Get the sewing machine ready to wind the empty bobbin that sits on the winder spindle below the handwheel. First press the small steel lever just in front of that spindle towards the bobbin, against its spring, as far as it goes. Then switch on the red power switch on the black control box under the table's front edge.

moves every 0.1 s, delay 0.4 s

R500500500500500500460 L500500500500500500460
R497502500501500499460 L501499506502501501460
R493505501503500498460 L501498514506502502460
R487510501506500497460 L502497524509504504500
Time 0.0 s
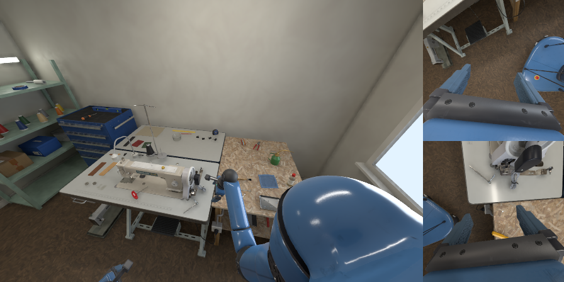C535 R505686379469591527509474596094e535659289 L418694285501591542570529434094e456661193

R482513502508501497460 L504496533512505505500
R480515502508501496460 L504495537515505505460
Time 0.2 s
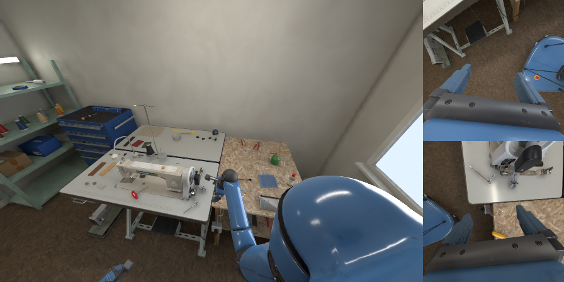C535 R504686379470591528509474596087e535659288 L419694286501590543569530434094e456661193

R480515502508501496460 L504495537516506506460
R480514503509501496470 L504495538515506506460
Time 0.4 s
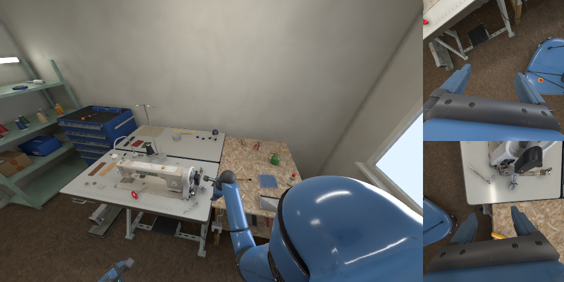C535 R501688380472591532508469595059e534659287 L419693291500587549566537435083e455661194

R480515502509501496500 L505495538515506506460
R479515502509500496500 L505495537515506506500
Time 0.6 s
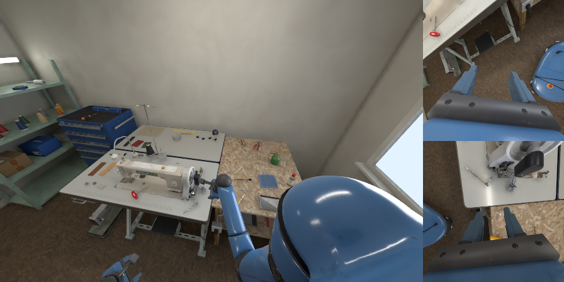C535 R497692380475589537508464593030e533660284 L420692299499582558562546437054e454661195

R480515503509500496500 L504495537515506506500
R480514503509501496500 L504494537515505506500
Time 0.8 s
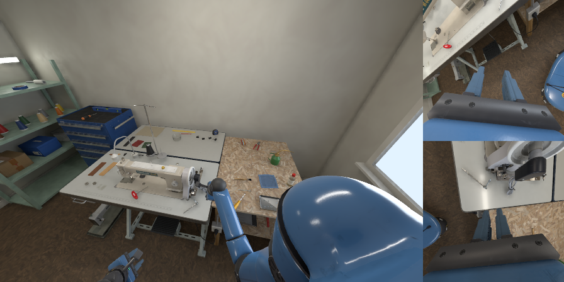C535 R494694381477588542507459591008e533660283 L421692305498576564558553439032e454661195

R480514502508501496500 L505494537515505506500
R480514502508501496500 L505494537515506506500
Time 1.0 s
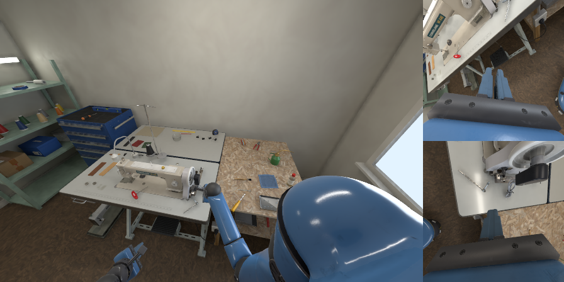C535 R489698381480586548507453588000e532660281 L422691314498569573553563443004e453661197

R480514502509501496500 L505494536515506505500
R480514502509501496500 L506494536516506505500
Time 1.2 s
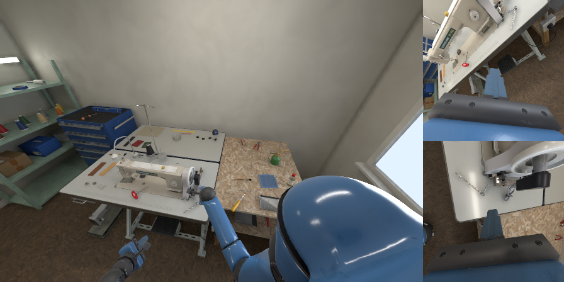C535 R485701382483583553505447584000e532661280 L422689322498560580548571448000e451662200

R480514502509501496500 L506493536516506506500
R480514502508500496500 L505494535514506506500
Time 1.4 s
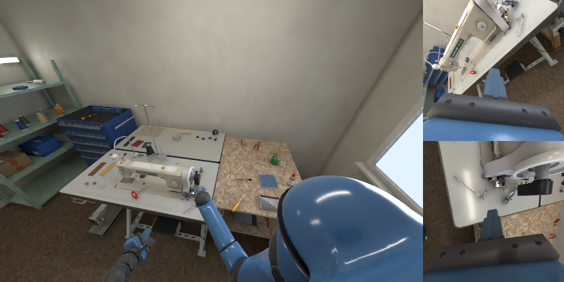C535 R479705383487579560504440580000e530660280 L424688332499548587541580456000e449662205

R481513502507500496500 L504494533513506506500
R483511502507501497500 L504495529512505505500
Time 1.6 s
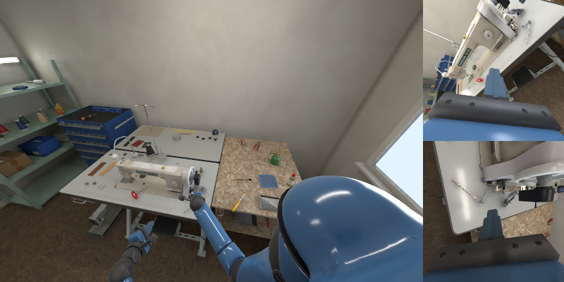C535 R476707383489576564502436577000e529660280 L425687338501541591537585462000e449662207

R486509501506500497500 L504496524511504504500
R490506500504500498500 L503496517508502503500
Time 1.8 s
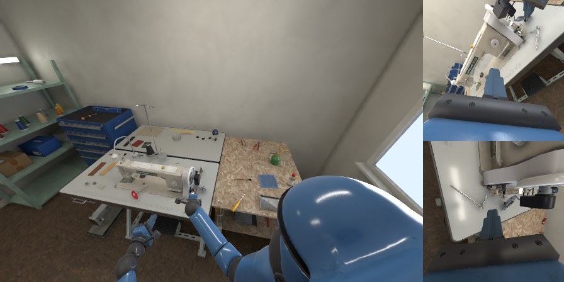C535 R470712383493571570500430571000e526660282 L427685348505528596530591472000e446661215

R495503499502500499500
hold
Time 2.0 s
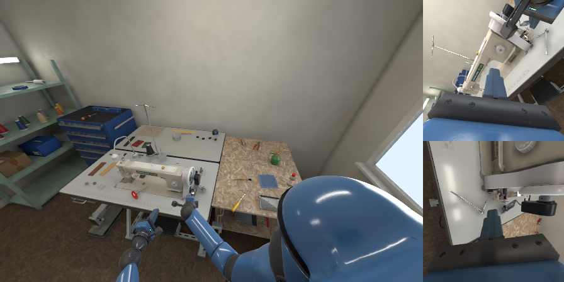C535 R467714384495567574499426567000e523659283 L427684355508519598526594480000e445660221

L500499499
R501499500
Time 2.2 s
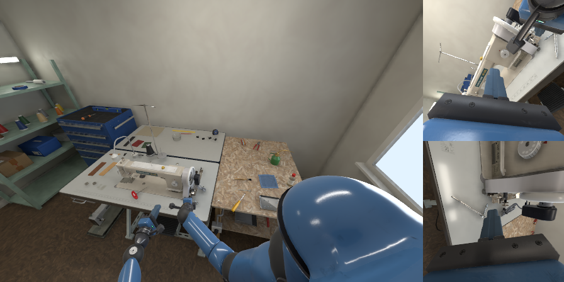C535 R465715384496565576497424565000e522659284 L428684358509514599524596484000e444660223

hold
hold
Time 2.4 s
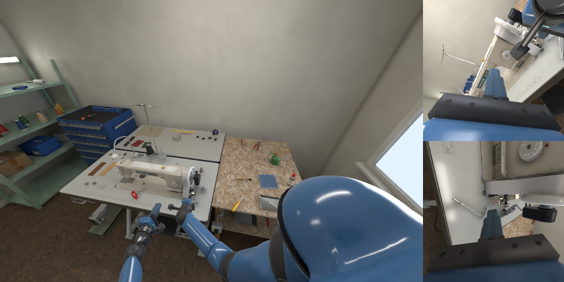C535 R464716384496565576497424564000e521658284 L428684359509512599523596486000e444660225

L500501500
L501502500
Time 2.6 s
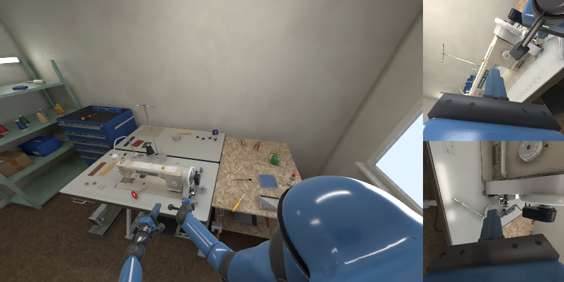C535 R464716384496565576497424564000e521658284 L428683359509512599523596486000e443660226

Re501504499 L501503500e500504500
R500499500e501508499 L500505500e500507500
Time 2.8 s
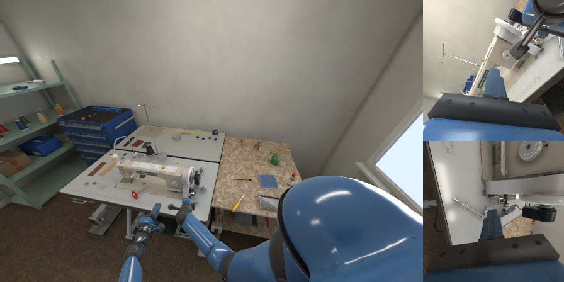C535 R464716384496565576497424565000e521658284 L428683359509512599523596486000e444660225

Re501509498 L500507499e500509500
Re501509499 L500508500e500509500
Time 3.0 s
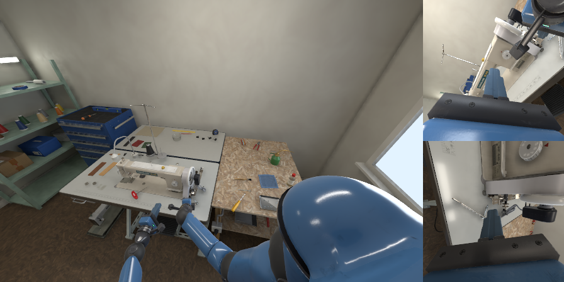C535 R464716384496565576497424565000e521658284 L428684359509512599523596486000e444660226

Re501511498 L500510500e500510500
Re502513498 L500511500e500512500
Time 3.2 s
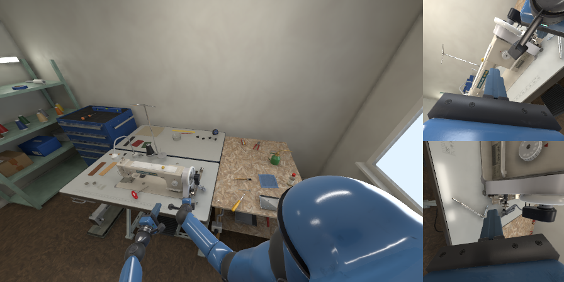C535 R464714384496565576497424565000e521658284 L428684359509512599523596486000e444660226

Re502514498 L500512499e500513500
Re502515498 L500514500e500515500
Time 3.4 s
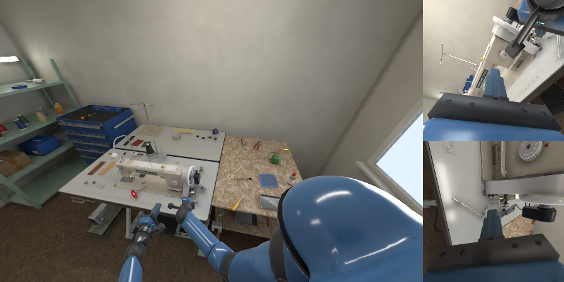C535 R464713384496565576497424565000e521658284 L428684359509512599523596486000e444659226

Re501517498 L500516500e500516500
R500499500e501518499 L500516500e500517500
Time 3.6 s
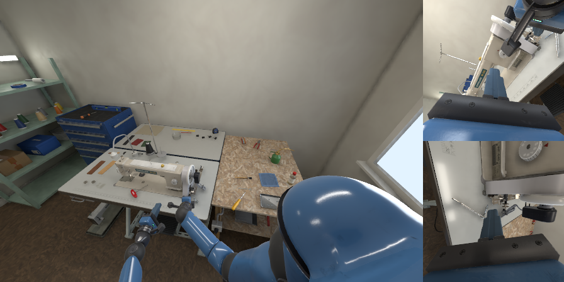C535 R464710384496565576497424565000e522659283 L428684359509512599523596486000e444660226

R500499500e501519499 L500517500e500518500
Re501520499 L500519500e500519500
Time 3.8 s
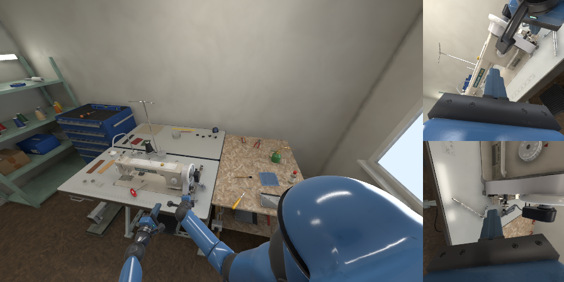C535 R464707384496565576497424565000e522658283 L428684359509512599523596486000e444659226

Re500520500 L500520500e500520500
Re499520500 L500520500e500520500
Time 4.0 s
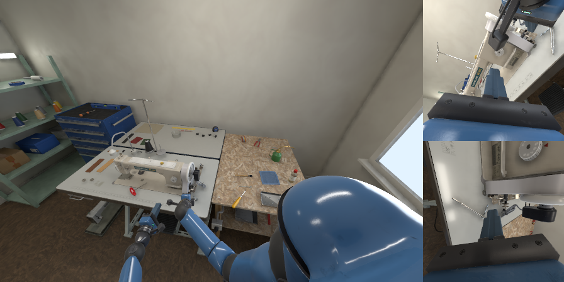C535 R464703384496565576497424565000e522659283 L428684359509512599523596486000e444660226

Re499520501 L500521500e500520500
Re499520501 L500522500e500520500
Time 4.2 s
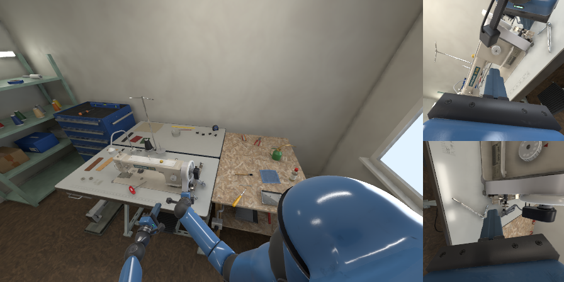C535 R464700384496565576497424565000e522658283 L428684359509512599523596486000e444658226

Re498520501 L500522500e500520501
Re498520502 L500522499e500520500
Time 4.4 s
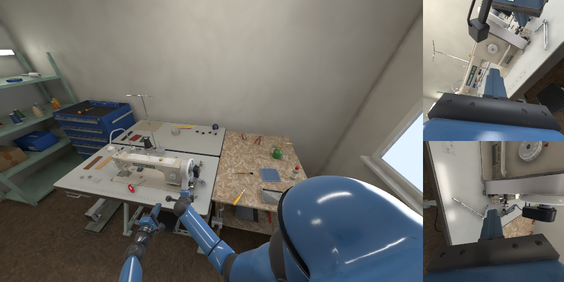C535 R464694384496565576497424565000e522659283 L428684359509512599523596486000e444660226

Re498519502 L500523499e500520500
Re497519502 L500522500e500520501
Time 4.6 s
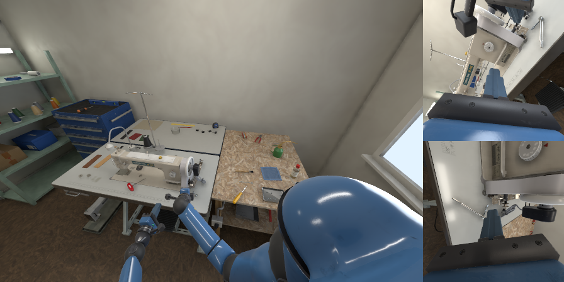C535 R464689384496565576497424565000e522659283 L428684359509512599523596486000e444660226

Re497519503 L500520500e500520501
Re497519503 L500520500e500520500
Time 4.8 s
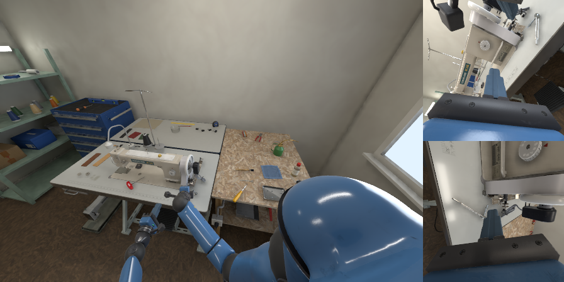C535 R464685384496565576497424565000e522659283 L428684359509512599523596486000e443659226

Re496519504 L500520500e500520500
Re496519504 L500519500e500521500
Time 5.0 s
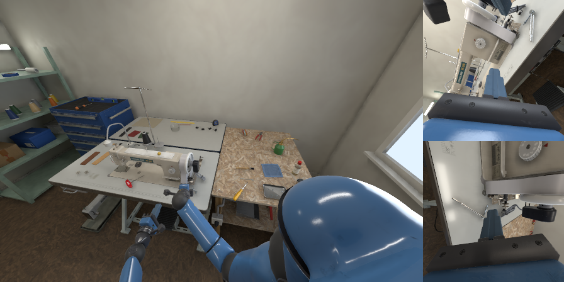C535 R464681384496565576497424565000e521659284 L428685359509512599523596486000e443659226

Re496519504 L500519500e500521500
Re495519504 L500520499e500521500
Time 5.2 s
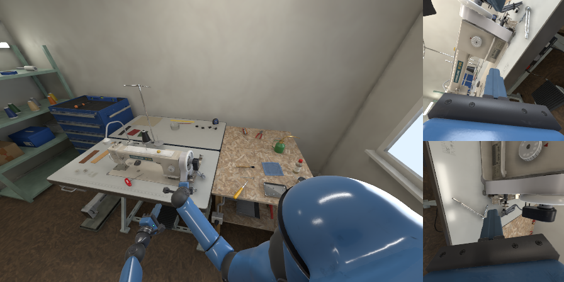C535 R464676384496565576497424565000e521658284 L428685359509512599523596486000e443659226

Re495518505 L500520500e500521500
Re495518505 L500519500e500520500
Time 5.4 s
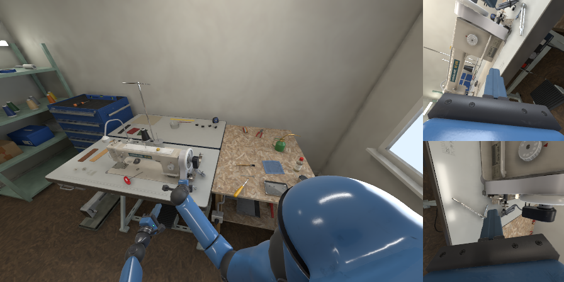C535 R464672384496565576497424565000e520658285 L428685359509512599523596486000e443659226

Re495517505 L501518500e500520500
Re494517505 L501517500e500520499
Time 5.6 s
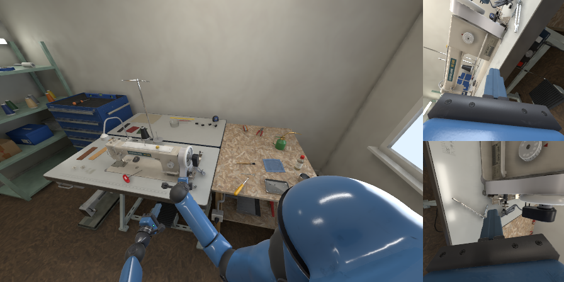C535 R464667384496565576497424565000e519657286 L428685359509512599523596486000e443659226

R500500500e494517506 L500515500e500520499
Re495514505 L500514499e500517499
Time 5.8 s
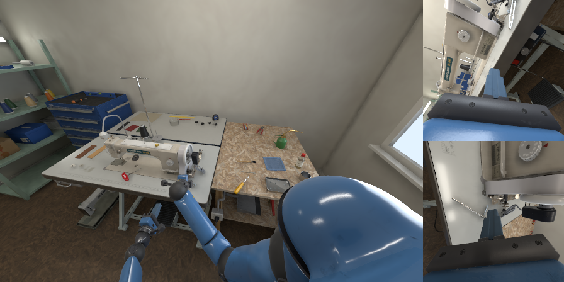C535 R464662384496565576497424564000e518657287 L428685359509512599523596486000e443659226

Re496511504 L500512499e500514500
Re496509504 L500511500e500511501
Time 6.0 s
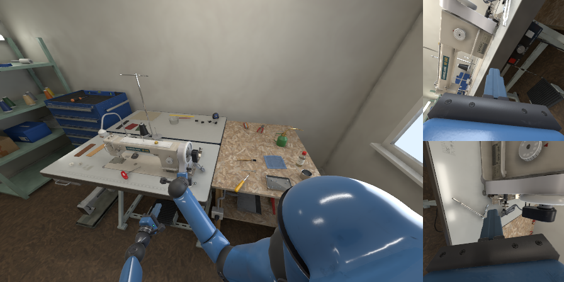C535 R464658384496565576497424564000e516656289 L428684359509512599523596486000e444659226

Re497508503 L500510500e500510501
Re497507502 L500508500e500508501
